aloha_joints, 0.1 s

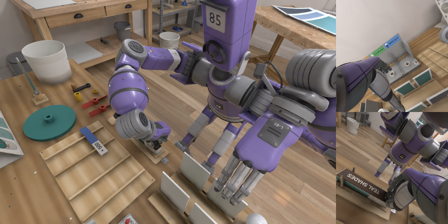R joints 150 14 -113 79 -33 98 60, 457 -28 67, 0 -1 -100, -100 5 0, 20, tips 14 28 124, 25 62 125, 6 63 125, -10 42 56. L joints 155 55 -67 100 88 -106 44, 499 249 299, 0 0 -100, -100 0 0, 96, tips 15 12 123, 21 -106 124, 4 -106 125, -13 -107 122. Torso joints 251. Base. Camera 741 255 632, -54 -46 -71, -69 72 7
[2.711, 0.967, -1.171, 1.753, 1.534, -1.856, 0.765, 1.00, 0.015, 0.012, 0.123, 0.021, -0.106, 0.124, 0.004, -0.106, 0.125, -0.013, -0.107, 0.122, 2.622, 0.245, -1.975, 1.373, -0.569, 1.715, 1.043, 0.20, 0.014, 0.028, 0.124, 0.025, 0.062, 0.125, 0.006, 0.063, 0.125, -0.010, 0.042, 0.056, 0.251, 0.000, 0.000, 0.000]

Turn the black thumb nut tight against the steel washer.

[2.711, 0.965, -1.172, 1.752, 1.534, -1.857, 0.765, 1.00, 0.015, 0.012, 0.123, 0.021, -0.106, 0.124, 0.004, -0.106, 0.125, -0.013, -0.107, 0.122, 2.653, 0.389, -2.010, 1.494, -0.490, 1.450, 1.380, 0.05, 0.019, 0.045, 0.119, 0.023, 0.053, 0.123, 0.006, 0.055, 0.122, -0.010, 0.042, 0.056, 0.251, 0.000, 0.000, 0.000]
